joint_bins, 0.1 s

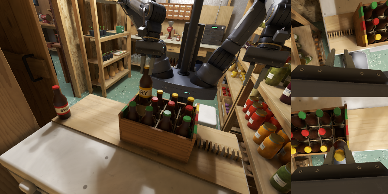R joints 20 23 55 105 -48 67 52, 450 -124 277, 27 1 -96, 0 -100 -1, 26. L joints -13 -2 -13 110 -17 53 -12, 422 269 296, 33 -9 -94, -27 -96 0, 23. Torso joints 582. Base. Camera 979 64 500, -80 -28 -53, -36 93 5

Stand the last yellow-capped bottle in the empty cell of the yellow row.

127 132 125 132 122 122 133 0 128 128 128 128 128 128 128 54 128 128 128 128
